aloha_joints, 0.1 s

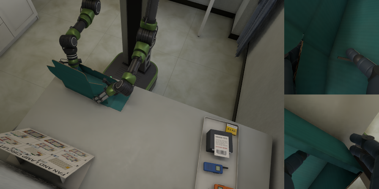R joints -15 4 95 13 -71 150, 506 -92 813, -9 -13 -99, -72 -68 16, 61, tips 0 -39 144, 12 39 146, -12 39 146. L joints 10 14 71 41 -99 -18, 595 136 813, 54 -63 -56, -84 -30 -46, 50, tips 0 34 146, 12 -33 146, -12 -34 147. Torso joints 656. Base. Camera 995 626 1904, -44 -21 -87, -50 87 4
[0.167, 0.237, 1.231, 0.714, -1.733, -0.317, 0.40, 0.000, 0.034, 0.146, 0.012, -0.033, 0.146, -0.012, -0.034, 0.147, -0.270, 0.078, 1.650, 0.230, -1.239, 2.623, 0.49, 0.000, -0.039, 0.144, 0.012, 0.039, 0.146, -0.012, 0.039, 0.146, 0.656, 0.000, 0.000, 0.000]

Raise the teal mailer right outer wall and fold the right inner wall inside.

[0.160, 0.232, 1.215, 0.698, -1.704, -0.324, 0.53, 0.000, 0.053, 0.146, 0.012, -0.031, 0.146, -0.012, -0.033, 0.147, -0.245, 0.083, 1.636, 0.329, -1.292, 2.313, 0.47, 0.000, -0.036, 0.144, 0.012, 0.040, 0.146, -0.012, 0.040, 0.146, 0.655, 0.000, 0.000, 0.000]
